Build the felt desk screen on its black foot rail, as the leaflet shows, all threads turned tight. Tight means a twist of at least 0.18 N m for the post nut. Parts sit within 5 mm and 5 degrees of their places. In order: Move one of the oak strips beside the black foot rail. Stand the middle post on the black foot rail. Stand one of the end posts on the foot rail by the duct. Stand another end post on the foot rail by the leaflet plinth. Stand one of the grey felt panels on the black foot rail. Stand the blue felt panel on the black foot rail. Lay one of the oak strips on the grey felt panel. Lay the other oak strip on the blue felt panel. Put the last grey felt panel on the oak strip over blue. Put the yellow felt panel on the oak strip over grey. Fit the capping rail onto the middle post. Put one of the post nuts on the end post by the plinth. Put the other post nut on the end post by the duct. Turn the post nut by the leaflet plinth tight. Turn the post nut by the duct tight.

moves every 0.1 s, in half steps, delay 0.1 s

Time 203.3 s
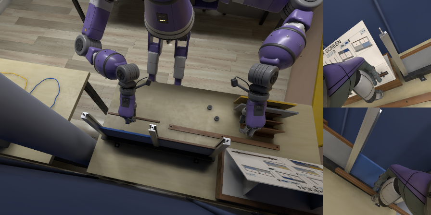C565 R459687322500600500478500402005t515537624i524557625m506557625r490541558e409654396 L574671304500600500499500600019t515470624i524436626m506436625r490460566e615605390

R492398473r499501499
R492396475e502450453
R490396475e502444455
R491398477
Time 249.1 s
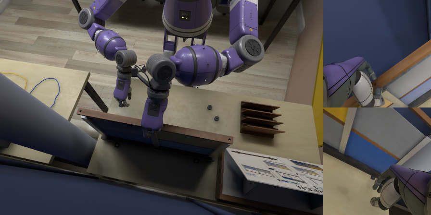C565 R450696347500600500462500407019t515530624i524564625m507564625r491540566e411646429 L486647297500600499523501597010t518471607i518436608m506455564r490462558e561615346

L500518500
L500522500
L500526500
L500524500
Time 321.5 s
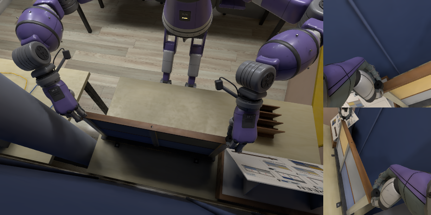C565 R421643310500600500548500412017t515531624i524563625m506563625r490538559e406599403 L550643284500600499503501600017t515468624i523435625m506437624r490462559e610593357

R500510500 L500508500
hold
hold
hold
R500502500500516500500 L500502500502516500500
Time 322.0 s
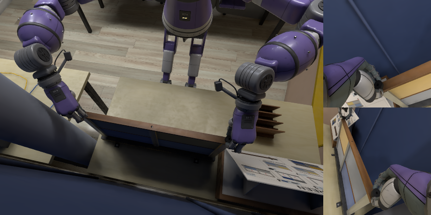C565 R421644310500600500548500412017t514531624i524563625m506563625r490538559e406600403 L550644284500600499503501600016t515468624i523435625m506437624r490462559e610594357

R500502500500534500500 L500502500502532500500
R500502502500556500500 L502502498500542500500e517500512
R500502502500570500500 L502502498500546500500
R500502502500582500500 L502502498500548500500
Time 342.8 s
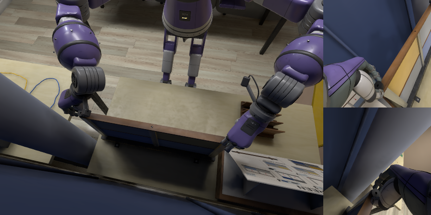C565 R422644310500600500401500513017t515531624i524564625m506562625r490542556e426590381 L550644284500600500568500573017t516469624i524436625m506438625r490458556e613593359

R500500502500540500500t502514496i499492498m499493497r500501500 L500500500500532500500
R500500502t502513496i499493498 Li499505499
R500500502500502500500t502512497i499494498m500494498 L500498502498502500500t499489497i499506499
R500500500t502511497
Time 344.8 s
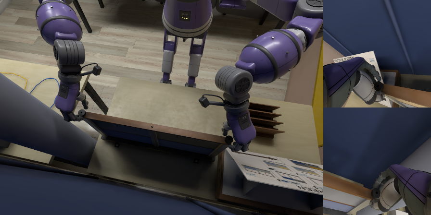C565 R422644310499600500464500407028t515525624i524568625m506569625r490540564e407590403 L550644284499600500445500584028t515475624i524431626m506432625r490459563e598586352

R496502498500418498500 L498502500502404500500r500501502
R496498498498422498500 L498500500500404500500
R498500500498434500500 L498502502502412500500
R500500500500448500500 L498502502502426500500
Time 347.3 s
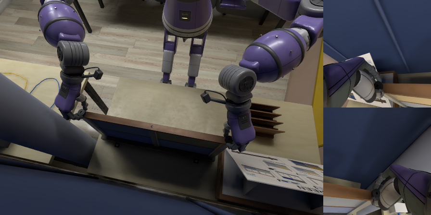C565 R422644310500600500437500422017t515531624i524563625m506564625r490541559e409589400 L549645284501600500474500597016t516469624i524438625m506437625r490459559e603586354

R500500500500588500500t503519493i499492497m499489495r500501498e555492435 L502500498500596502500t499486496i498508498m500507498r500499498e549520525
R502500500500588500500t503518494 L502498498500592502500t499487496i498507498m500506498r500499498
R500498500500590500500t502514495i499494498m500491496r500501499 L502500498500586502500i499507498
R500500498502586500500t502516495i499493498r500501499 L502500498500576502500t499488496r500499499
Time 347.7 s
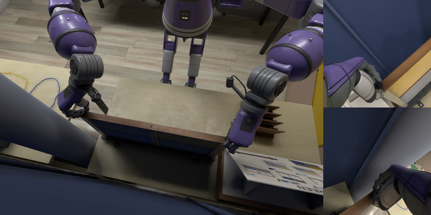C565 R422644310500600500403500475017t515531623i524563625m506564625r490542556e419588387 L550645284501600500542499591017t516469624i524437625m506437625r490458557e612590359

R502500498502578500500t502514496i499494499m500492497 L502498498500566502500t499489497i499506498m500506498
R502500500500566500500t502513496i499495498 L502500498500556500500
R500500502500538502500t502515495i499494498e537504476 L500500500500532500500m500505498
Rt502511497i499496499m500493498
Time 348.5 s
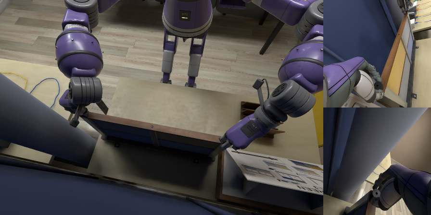C565 R422644310500600500407500537018t515531624i524563625m507564625r490543555e435591375 L550645284500600500583500556017t515470624i524438625m506437625r490457556e611596357

R500500500500496500500t500503499i500499499m501498499 L500498500500498500500t500497500i500501500m500501500
R500500500500492500500t500499500i500501500m501501500 L500498500500492500500t500501500i500499500m500499500
R500500500500476500500t500499500i500502500m500502500 L500500500500476500500t500501500i500499500m500499500
R500500500500458500500t500498500i500502500m500502500 L500500500500458500500t500502500i500498500m500498500e514476513
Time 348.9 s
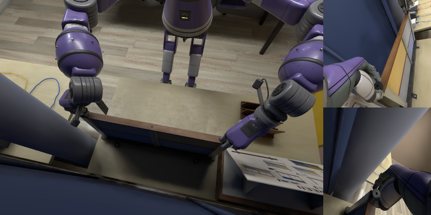C565 R422644310500600500406500535020t515529624i524564625m507565625r490543555e434591375 L550644284500600500581500558019t515471625i524437625m506436626r490457556e611596357

R498500500500434500500t500498500i500502500m500503500 L500500500500442500500t500502500i500498500m500498500
R498498502500418500500t500497500i500502500e434480558 L500500502500430500500t500503500i500497500m500497500
R500498502500408500500t500498500 L498500502500418500500
R500500502500406500500m500501500r500498504 L498498500500412500500i500498500m500498500r500501503
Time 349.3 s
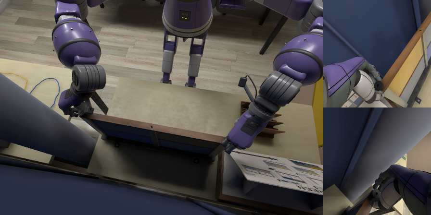C565 R422644310500600500400500491025t515527624i524567625m507568625r490543555e423588384 L550645284500600501552499585024t515473624i524434625m506434625r490457556e613590359

R500502500500406498500t500499500i500501500r500497506 L498500498500408500500r500502506
R498500500500408498500r500497507e447506568 L498500498500404500500i500499500r500502508e447476474
R498500500500406498500r500499506 L498500500500402500500
R498500500500406498500r500500505 L498498498500402498500r500501504
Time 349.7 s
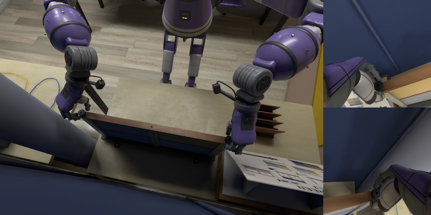C565 R422644310500600500429500430028t515526624i524568625m507569625r490540561e411588398 L550645284500600501489499599028t515475624i524432625m506432625r490459561e606586355

R498500500500408498500 L498502500500400500500r500500503e412494466
R496500498498414498500 L498502500500402500500
R496500498498416498500 L500500500502400500500
R498500498500424500500 L498502500502404500500
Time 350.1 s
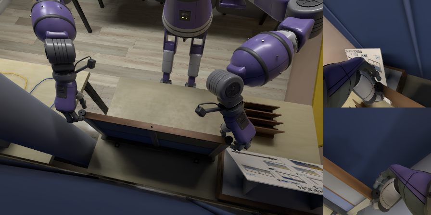C565 R422644311500600500489500401028t515526624i524568625m507569625r490540566e405592407 L550644283499600499426500568028t515475624i524432625m506432625r490460566e589584349

R500498498500434500500 L498502500502412500500
R500500500500448500500e506510485 L498502500502426500500e416522489
R500500500500468500500 L498502502500454500500
L498500502
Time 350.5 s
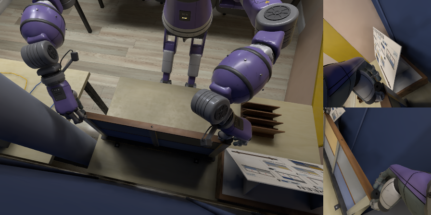C565 R422644310500600500536500407028t515526624i524568625m507569625r490540566e405596406 L549644283499600500401499510028t515475624i524432625m506432625r490460566e570589345

hold
hold
R498502500500502500500t500502500i500498500m500497500 L500500498502502500500t500497500i500503500m500503500
R498502500500504500500t500504500i500496500m500495500 L500500498502504500500t500495500i500505500m500505500
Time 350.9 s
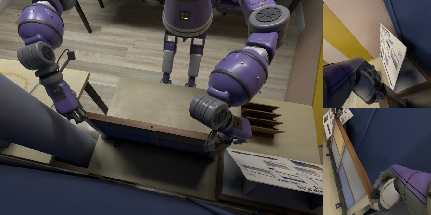C565 R422644310500600500541500409028t515526624i524568625m507569625r490540566e405596405 L549644284499600500400499502028t515475624i524432625m506432625r490460566e568590345

R500502500500506500500m500495500 L500500500500506500500t500495500i500505500m500505500
R500500500500508500500t500503500i500496500m500496500 L502500500498510500500t501496499i499502499m500502499
R500498500500526500500t500504499i500499500m499497499 L502500500500526500500t501488496i499505498m500505497r500500498
R500500500500548500500t502518495i499493498m499491496r500500498 L500500500500548500500t502485495i499506498m500506497r500500497
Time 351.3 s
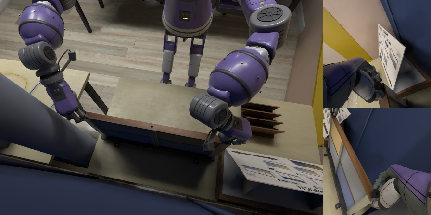C565 R422644310500600500537500407021t515528624i524564625m507565626r490540566e405596405 L549644283499600500400499507020t515471625i524436626m506436626r490460566e569589345

R500500502500564500500t503529488i498487495m499486493r500500497 L500500502500572500500t501484495i499508498m500507497e574474512
R502500502500572500500t503528489m499486493 L500498502500592500500t501482494i498510497m500508497r500500497
R502498500500578500500t503526490i498488496m499485493r500500497e509472491 L502498502500600500500t500481493m500509496r500500497
R502498498500584500500t503523491i498489497m499485494r500500497 L502500500500600502500t500478492i498511496m500510496
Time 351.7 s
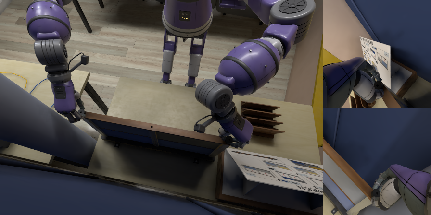C565 R422644311500600500496500400016t515532623i524562624m506564625r490540563e404592407 L549645284500600500415500553017t516469624i524436625m506436624r490459563e583585347

R502498498500588500500t502522492i498490497m500486495 L502498500500600502500t500477491i498512496m500511495r500500497e590498532
R502500498498588500500t502520493i499491497m500488495r500500497 L502498500500600500500
R500500500500590500500t501517495i499493498m500490496 L502500500500600500500t500478492i498511497m500510496r500499497
R500500500500590500500t501514495i499494498m500491496r500501497 L502500500500598502500t500479492e562514531
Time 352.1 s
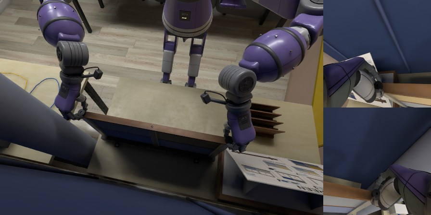C565 R422644310500600500439500421017t515531624i523562625m506564625r490540560e409588400 L549645284501600501473499596016t516468623i524437625m506436624r490459559e602585354

R502500498500590500500t501512497i499495499m500492497 L502498500500596502500t500480493i499510497r500499498
R502500498500590500500t501511497i499496499m500493497r500501498e561494435 L502498498500592502500t500482494m499509497r500499498
R502500500502590500500m499492497r500501499 L502500498500586502500t499483494i499509497m499508497
R500500500502588500500t501511497r500501499 L502500498500580502500t499484494i498508497r500499499
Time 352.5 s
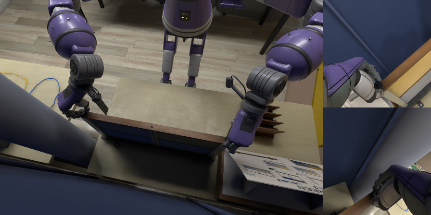C565 R422644310500600499403500474018t515530624i523562625m507564625r490541557e419587387 L550645284501600501541499591016t516468624i524437625m506436624r490458557e612588359

R502500500500580500500i500497499m499493497r500501499 L502498498500568502500t499485495i498507498m500507497
R502500500500566500500 L500498498500552500500
R502500502500540500500t501509498m500494498r500501499 L500498500500532500500t499484495i499508498m501508497
R500500502t501507498i499498499 Lt499486496i499507498m501506498
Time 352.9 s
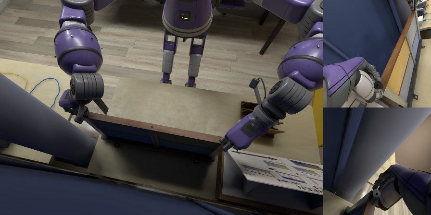C565 R422644310500600500405500532018t515530624i524562625m506564625r490542556e433590376 L550645284500600500579500561017t515468623i524436625m505436625r490457556e612594357

Rt501508498
hold
Rt501506498m500495498 Lt499490497i499505499m500505498
R500500500500498500500t500502500i500499500m500498500 L500500500500496500500t500497499i500502499m500502499
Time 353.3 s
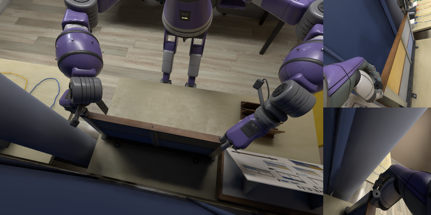C565 R422644310500600500407500537018t515530624i523563625m506564626r490543555e434591375 L550645284500600500583500556017t515469624i524437625m506436625r490457556e611595357

R500500500500492500500t500499500i500501500m500501500 L500500500500492500500t500501500i500499500m500499500
R500500500500476500500t500499500m500502500 L500500500500476500500t500501500i500499500m500499500
R500500500500458500500t500498500i500502500m500502500e465482526 L500500500500460500500t500501500i500498500m500498500e509476509
R498500500500434500500t500498500i500503500m500503500 L500500502500442500500t500502500i500497500m500498500
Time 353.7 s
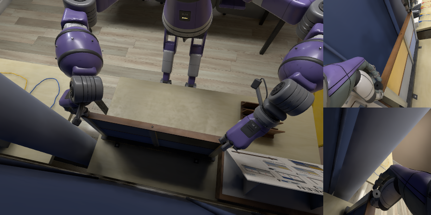C565 R422644310500600500404500530021t515528624i523564625m506565626r490543555e432590376 L550645284500600500578500563020t515470624i525435625m506435625r490457556e612594358

R498500502500416500500t500497500i500503500m500503500 L498500502500428500500t500503500i500497500m500497500
R498500502500406500500t500498500 L498500502500418500500m500498500
R500498502500406500500m500502500r500499502e435494568 L496498500500412500500r500501503
R500500500500406498500i500501500r500498506 L498500498500406500500t501502500i499500500r500501505
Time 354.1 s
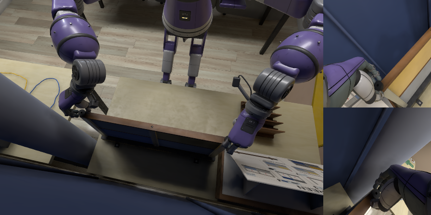C565 R422644310499600500403500474027t515526624i523567625m506568626r490543555e420587387 L550645284500600501539499592026t514473624i525432625m506432625r490457556e612588359

R498500500500408498500r500498508e449504566 L500500498500406500500i499500500r500501506e444476472
R498500500500406498500t500499500i500501500r500498507 L498500498500402500500r500501506
R498500500500406500500r500499505 L498498498500400498500r500501505
R498500500500410498500m500499499 L498500500500402498500i500499500r500501504e414496468
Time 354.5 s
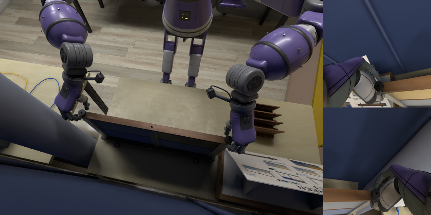C565 R422644310500600501443500418028t515525624i523568625m506569626r490541563e409588401 L550645284499600501471499596028t515475624i524432625m506432625r490459562e602583354

R498500500500412498500 L500502500500402500500
R496498498498416498500r500500501 L500502500502400500500e400506473
R496500498498422498500 L498502500502402500500
R498500498500432500500 L496500500500410500500
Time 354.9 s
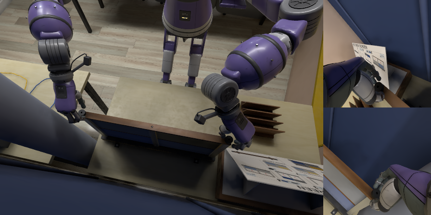C565 R422644311500600500503500400029t515525624i523568625m506568625r490540566e404592407 L550645283499600500416500554028t515475624i524431625m506432625r490460566e584584348

R500500498500446500500 L498502500500426500500
R502500500500468500500 L500502500502454500500
hold
hold
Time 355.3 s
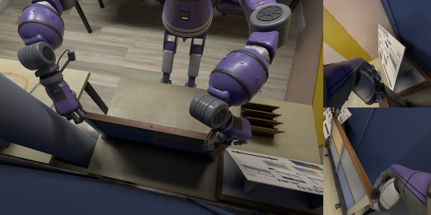C565 R422644310500600500541500409029t515525624i523568625m506568625r490540566e405596405 L549645283500600500400500503028t515475624i524431625m506432625r490460566e568589345

R500500500
Rt500502500i500499500m500498500 Lt500498500i500502500m500502500
R500500500500502500500t500504500i500497500m500496500 L500500500500502500500t500496500i500504500m500505500
R500500500500504500500t500504500 L500500500500504500500i500504500
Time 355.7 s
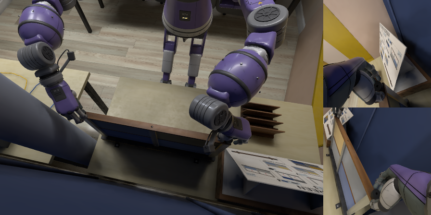C565 R422644310500600500541500409028t515525624i523568625m506568625r490540566e405596405 L549645284500600500400500503028t515475624i524431625m506432625r490460566e567589345

R498500500500504500500t500504500i500497500m500496500e500490502 L500498500500504500500t500497500i500505500m500504500
R500500500500508500500t500503500i500497500 L500500500500508500500t499500500m500501500
R500500500500526500500t501511497i500496499m500495498r500500499 L500500500500526500500t500491498i499504499m500504498r500500499
R500500500500546500500t503524491i499490497m499489495r500500497 L502500500500548500500t501485496i499505498m500507497r500500497
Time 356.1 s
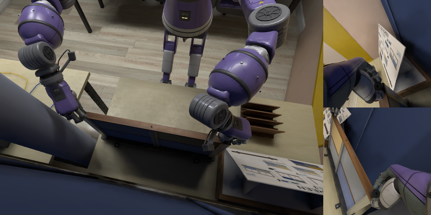C565 R422644310500600500538500407021t515529624i523565625m506565625r490540566e405595405 L549645284500600500400500506021t515472624i524436625m506436625r490460566e568589345

R500500502500564500500t504531487i498487495m499486493 L502500500500574500500t501483495i499506498m500507497e578472513
R502500502500574500500t504527489i498488496r500500497 L502498500500592500500t501483494i499508497m500508497r500500497
R502498500500580500500t503526490i498487496m500485494r500500497 L500498502500602502500t501482494i499509497m500509497r500500497e597476525
R502498498500584500500t503524491i498488496m500486495 L500498502500602502500t501481493i498510497m499510496
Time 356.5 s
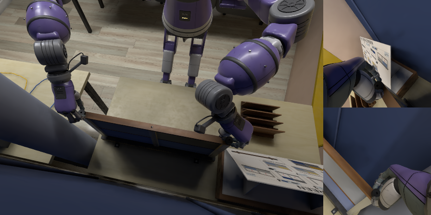C565 R422645311500600500497500400016t515532623i524563624m505564624r490540563e404591407 L549645283500600501415500553017t516469624i524436625m506437625r490460563e583584347

R502498498500588500500t503523491i498489496m500487495r500500497 L500500502500602502500t501479492i498511496m499511495r500500497
R502500500500590500500t503521492i498491497m500489495r500501497e533480450 L500500500500602502500r500499497e587506536
R502500500500590500500t502518494i499492498m500491496 L502498500500602502500t500480493m500510496
R500498498500590500500t502516495i499493498r500501497 L502498500500598500500t500481493i499510497m500509496r500499497
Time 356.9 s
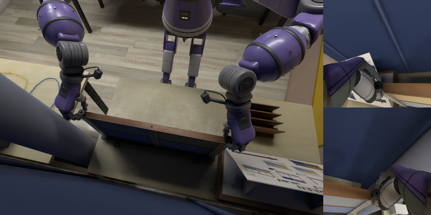C565 R422644310500600500439500421017t515532624i523563624m505564625r490540559e409587400 L549645284500600501474499597016t517468623i523436625m505438624r490459559e602583354

R500500498500590500500t502515496i499493498m500491497r500501498e557492431 L502498498500596502500
R502500498500588500500t502514496i499494498m500492497 L502498498500590502500t499482493r500499498
R502500500502590500500t502513496r500501499 L502498498500586502500
R502500500502588500500i499495498r500501499 L502498498500578502500t499483494i498509497m501508497r500499499
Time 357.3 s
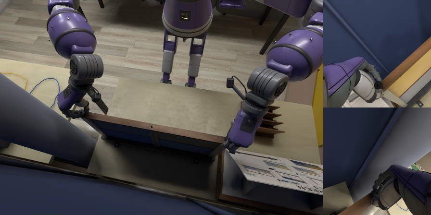C565 R422644310500600499403500474017t514531624i524563625m506564625r490542557e420586387 L550645284501600501543499590016t517468623i524437625m505438624r490458556e612588359

R500500500500582500500t502512496m500493497 L502498498498568502500e493524491
R500500500500566500500t502513496 L500498498498554502500
R500500502500540500500t502515495i499494498m500491496 L498498500500532500500t498484495i498508498
Rt503518494i498492498m500490496 L500498502500512500500
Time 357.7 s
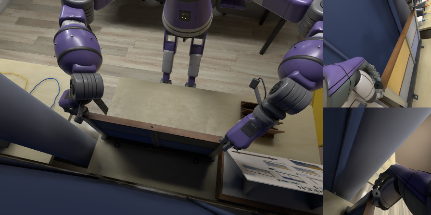C565 R422644310500600500405500531018t514531624i524563624m506564625r490543556e433589376 L550645283500600500580500560017t517469623i524437625m506437625r490457555e611594357

Rt503519494 L500498502
Rt503520493i498491498m500489496
Ri499491497 Lt499485495i499507498m500507497
Rt502515496i499493498m500492497 Lt499489497i499505499m500505498
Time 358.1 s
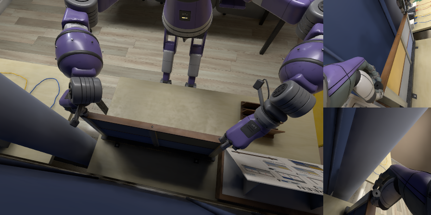C565 R422644310500600500407500537017t515531624i523563625m506564625r490543556e435590375 L550645284500600500583500556017t515469624i523437625m506437625r490457555e611594357

R500500500500498500500t500505499i500498499m500497499 L500498500500498498500t500496499i500502499m500502499
R500500500500492500500t500499500i500501500m500501500 L500498500500492498500t500501500i500499500m500499500
R500500500500476500500t500499500i500502500m500502500 L500500500500476500500t500501500i500499500m500499500
R500500500500458500500t500498500i499502500m500502500e465482526 L500500500500460500500t500502500i500498500m500498500
R500500500500434500500t500498500i499503500m500502500 L500500502500442500500t500502500i500498500m500498500
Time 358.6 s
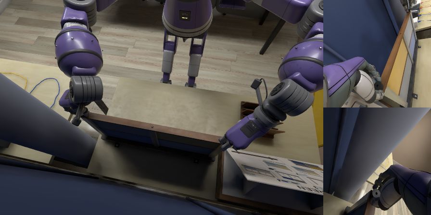C565 R422644310500600500405500530021t515529624i524564625m506565625r490543556e433589376 L550645283500600500578500562021t515471624i524435625m506436625r490457555e611593358

R500500502500416500500m500502500 L500500502500428500500t500502500i500497500m500497500e501464506
R498500502500406500500 L498498502500418500500t500502500i500499500m500498500
R498500502500406500500t500498500i501501500r500499504e435492568 L496498502500412500500i500499500m500498500r500502504
R498498500500406498500m500501500r500499505 L498498498500406502500i500499500m500498500r500501505
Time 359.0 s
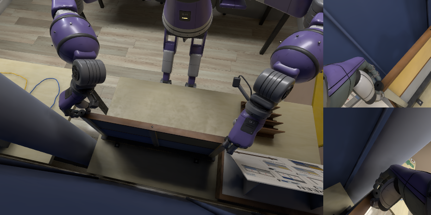C565 R422645310500600500404500474025t515528624i523567625m506568625r490543556e420586387 L550645284501600501540499592025t515473624i524432625m506433625r490457555e612587359

R500500500500404498500t500498500r500499505 L500502498500402500500t500501500r500500507e445478474
R500500500500404500500i500501500r500499505 L498502498500400500500r500501506
R498500500500404500500t500499500r500499505 L498500498500400500500r500501505e418482467
R496502500500410498500r500499504 L498504500500402500500
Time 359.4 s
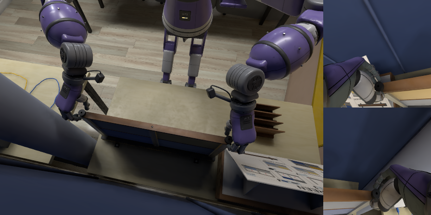C565 R422644310499600500443500418028t515526624i524568625m506568625r490541561e409587401 L550644284500600500472500596028t515474624i524432625m506431625r490458562e601582354

R498498500500412498500 L498500500500400498500r500500502
R498498500500416498500r500500501e490518515 L498500500502400500500
R498500498500422498500r500500501 L498502500502402500500
R498500498498432498500 L498502500502410500500
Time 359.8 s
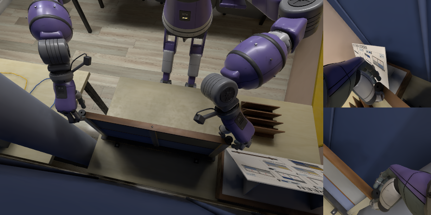C565 R422644311499600501504501400028t515525624i524569625m506568625r490540565e404591407 L550644283499600500416500554028t515474624i524432625m506431625r490459566e583583348

R500500498498446500500 L498502502502424500500e416526489
R500500500500470500500 L498502502500454500500
R500500500500488500500 L500500502
hold
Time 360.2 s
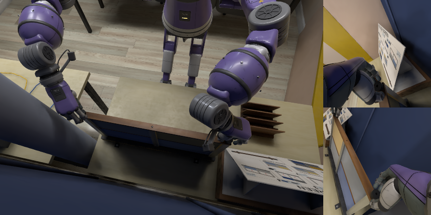C565 R422644310500600500541500409028t515525624i524569625m506568625r490540566e405595405 L549645284499600500400499503028t515474624i524432625m506431625r490459566e567588345

hold
R500500500500502500500t500502500i500499500m500497500 L500500498500502500500t500499500i500502500m500502500
R500500500500504500500t500504500i500497500m500495500 L500500498500504500500t500497500i500504500m500505500
R498500500500506500500 L500500500500506500500i500504500
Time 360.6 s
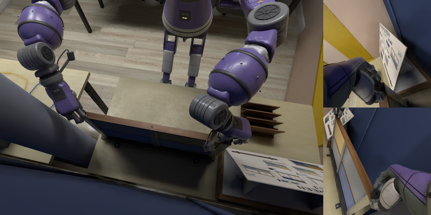C565 R422644310500600499542499409028t515526624i524568625m506568625r490540566e405595405 L549645284499600500400499503028t515474624i524432625m506431625r490459566e567588345

R500500500502508500500t500504500i500497500m500496500 L500500500500508500500t500497500i500504500m500504500
R500500500502526500500i500496500m500499500 L500500500500526500500t500497500i500503500
R500500500500546500500t500505499i500499500m500497499e496476515 L500500500500548500500m500502499
R500500502498564500500t502516495i499494498m500491496r500500497 L502500502500574500500t501488497i499506498m500506498r500500498
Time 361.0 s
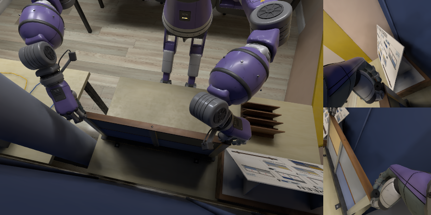C565 R422644310500600500533500406021t515529624i524565625m506564626r490540566e405594406 L549645283500600500401500512021t515472624i524436625m506436625r490459566e570587346

R502500502500574502500t503523492i498491497m500488495 L502500502500594500500t502479493i498510496m500510496r500500497
R504500500500580500500t503519494m500490496r500500497 L502500502500602500500e595478523
R502500498500584500500t503520493i498489497m499489496r500500497 L500500500500600502500t501478493i498512497m499511496r500500497
R500500498500588500500t504522492i499488496r500500497 L500500500500602502500t501478492i498512497r500500497
